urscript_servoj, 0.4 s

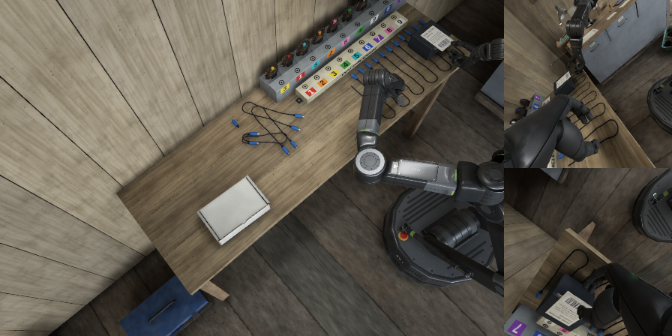R joints 62 58 -77 113 39 -59 -124, 542 -253 79, 96 13 -26, -26 -3 -97, 31, tips 15 24 124, 23 69 125, 6 70 125, -10 40 66, -22 39 59. L joints 81 47 -78 93 107 -67 -44, 480 142 146, 0 0 -100, -8 100 0, 36, tips 15 -21 125, 23 -72 125, 6 -73 125, -10 -40 66, -22 -39 60. Torso joints 285. Base. Camera -10 920 1484, 37 -14 -92, -53 -85 -9
servoj([1.0811, 1.0160, -1.3462, 1.9704, 0.6848, -1.0350, -2.1574]) # right
rq_move(174) # right
set_thumb([0.015, 0.024, 0.124]) # right
set_index([0.023, 0.069, 0.125]) # right
set_middle([0.006, 0.070, 0.125]) # right
set_ring([-0.010, 0.040, 0.066]) # right
set_little([-0.022, 0.039, 0.059]) # right
servoj([1.4205, 0.8125, -1.3572, 1.6232, 1.8723, -1.1619, -0.7724]) # left
rq_move(158) # left
set_thumb([0.015, -0.021, 0.125]) # left
set_index([0.023, -0.072, 0.125]) # left
set_middle([0.006, -0.073, 0.125]) # left
set_ring([-0.010, -0.040, 0.066]) # left
set_little([-0.022, -0.039, 0.060]) # left
set_torso([0.285])
set_base([0.000, 0.000, 0.0000])

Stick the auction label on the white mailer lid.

servoj([1.1005, 0.9660, -1.3443, 1.8893, 0.7098, -1.0207, -2.1958]) # right
rq_move(175) # right
set_thumb([0.015, 0.024, 0.125]) # right
set_index([0.023, 0.069, 0.126]) # right
set_middle([0.006, 0.070, 0.126]) # right
set_ring([-0.010, 0.040, 0.067]) # right
set_little([-0.021, 0.039, 0.059]) # right
servoj([1.4205, 0.8138, -1.3572, 1.6258, 1.8721, -1.1615, -0.7710]) # left
rq_move(159) # left
set_index([0.024, -0.072, 0.125]) # left
set_ring([-0.011, -0.040, 0.066]) # left
set_little([-0.021, -0.039, 0.060]) # left
set_base([0.000, 0.000, 0.0001])
